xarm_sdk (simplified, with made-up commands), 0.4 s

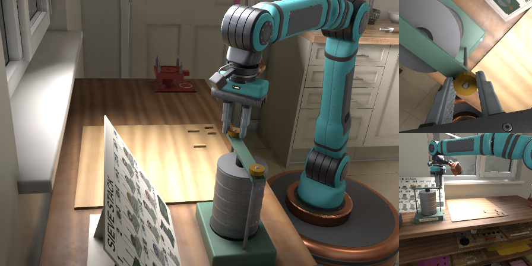R 683 357 247, 0 0 -100, 68 -74 0, 28. Camera 1098 1099 647, -37 -82 -44, -93 37 7
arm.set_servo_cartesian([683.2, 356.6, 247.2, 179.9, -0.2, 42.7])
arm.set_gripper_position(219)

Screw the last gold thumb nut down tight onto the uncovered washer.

arm.set_servo_cartesian([683.8, 354.0, 247.7, 180.1, -0.1, 41.9])
arm.set_gripper_position(297)
